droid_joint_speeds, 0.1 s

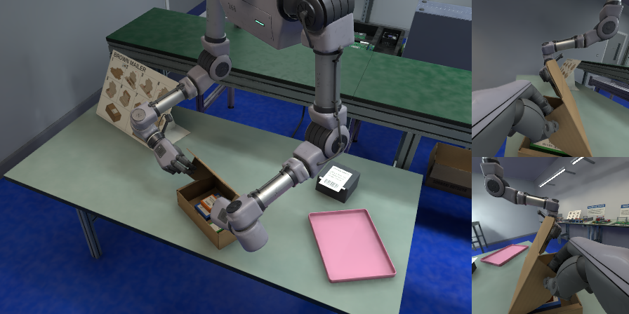R joints -5 2 79 64 -96 -62, 227 -87 156, -58 42 -69, 39 89 22, 0, tips 14 40 123, 21 51 124, 5 54 126, -12 43 56, -28 40 51. L joints -10 9 83 72 -92 -60, 217 133 158, -54 -47 -69, -47 85 -21, 0, tips 15 -38 124, 21 -51 126, 5 -52 127, -12 -43 56, -28 -40 51. Torso joints 749. Base. Camera 723 857 1112, -44 -62 -65, -82 57 1

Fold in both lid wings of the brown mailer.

[0.35, 0.01, -0.74, 0.00, 0.19, -0.02, 1.00, 0.000, 0.000, 0.000, 0.000, 0.000, 0.000, 0.000, 0.000, 0.000, 0.000, 0.000, 0.000, 0.000, 0.000, 0.000, 0.31, -0.02, -0.65, -0.03, 0.14, -0.02, 1.00, 0.000, 0.000, 0.000, 0.000, 0.000, 0.000, 0.000, 0.000, 0.000, 0.000, 0.000, 0.000, 0.000, 0.000, 0.000, 0.000, 0.000, 0.000, 0.00]
